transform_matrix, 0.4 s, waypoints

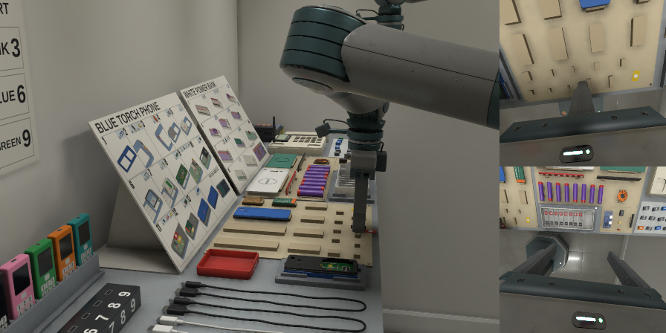R 451 -435 233, 0 0 -100, 0 -100 0, 128. L 465 -42 12, 2 0 -100, 10 -99 0, 0. Base. Camera 358 997 412, 30 -92 -26, -95 -31 -1
right matrix: 1.000 0.000 -0.002 0.451 0.000 -1.000 0.002 -0.435 -0.002 -0.002 -1.000 0.233; gripper: 0.128
left matrix: 0.994 0.104 0.022 0.465 0.104 -0.995 0.003 -0.042 0.023 0.000 -1.000 0.012; gripper: 0.000
base: 0.000 0.000 0.000

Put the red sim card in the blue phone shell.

right matrix: 1.000 0.000 -0.002 0.451 0.000 -1.000 0.003 -0.435 -0.002 -0.003 -1.000 0.233
left matrix: 0.994 0.103 0.022 0.464 0.103 -0.995 0.002 -0.042 0.022 0.000 -1.000 0.023
